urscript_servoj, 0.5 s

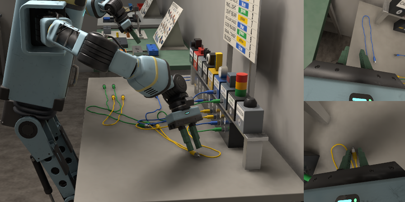R joints 102 64 -117 97 -132 70 111, 494 -514 37, 28 -50 -82, -87 -50 1, 23. L joints 114 102 -101 141 -116 65 45, 366 416 196, 56 1 -83, 2 -100 0, 33. Torso joints 487. Base. Camera 247 -1784 649, 8 94 -33, 100 -9 0
servoj([1.7868, 1.1144, -2.0432, 1.6940, -2.3079, 1.2139, 1.9306]) # right
rq_move(202) # right
servoj([1.9886, 1.7804, -1.7601, 2.4558, -2.0290, 1.1274, 0.7902]) # left
rq_move(179) # left
set_torso([0.487])
set_base([0.000, 0.000, 0.0000])

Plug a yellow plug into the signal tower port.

servoj([1.7554, 1.0987, -2.0446, 1.6709, -2.3238, 1.1907, 1.9493]) # right
set_base([0.000, 0.000, 0.0001])
